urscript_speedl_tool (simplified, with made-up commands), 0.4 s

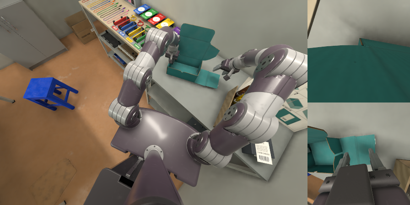R 455 585 460, -3 92 39, 93 17 -32, 60. L 146 673 622, 10 98 15, 92 -3 -38, 13. Base. Camera 709, 0 93 36, 100 0 0

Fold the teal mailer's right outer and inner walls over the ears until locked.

right: speedl(in_tool([-0.021, 0.112, 0.021, 0.14, -0.06, 0.02]), a=5)
right: rq_move(92)
left: speedl(in_tool([0.000, -0.147, -0.006, -0.25, 0.00, -0.03]), a=5)
left: rq_move(231)
set_base([0.000, 0.000, 0.000])
